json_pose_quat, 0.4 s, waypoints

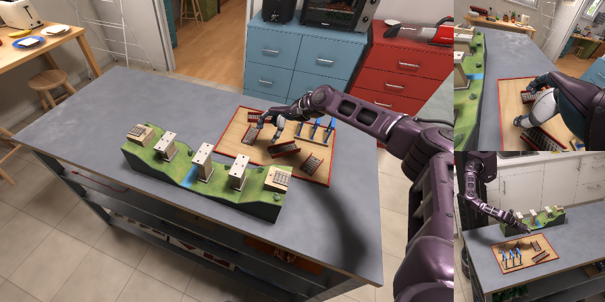R 584 -247 117, -13 42 -90, 96 29 0, 57, tips 13 5 105, 20 74 106, 5 74 105, -8 33 55, -18 33 50. Base. Head -12 49. Camera 127 -20 603, 64 -14 -76, -21 -98 0
{"arm": {"position": [0.584, -0.247, 0.117], "rotation": [0.179, -0.581, -0.783, -0.133], "gripper": 0.057, "thumb": [0.013, 0.005, 0.105], "index": [0.020, 0.074, 0.106], "middle": [0.005, 0.074, 0.105], "ring": [-0.008, 0.033, 0.055], "little": [-0.018, 0.033, 0.050]}, "base": [0.000, 0.000, 0.000], "head": [-0.215, 0.860]}

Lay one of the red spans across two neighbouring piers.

{"arm": {"position": [0.584, -0.327, 0.060], "rotation": [0.183, -0.651, -0.718, -0.166], "thumb": [0.013, 0.004, 0.105], "index": [0.020, 0.075, 0.106], "ring": [-0.009, 0.033, 0.055], "little": [-0.018, 0.033, 0.049]}, "head": [-0.216, 0.861]}
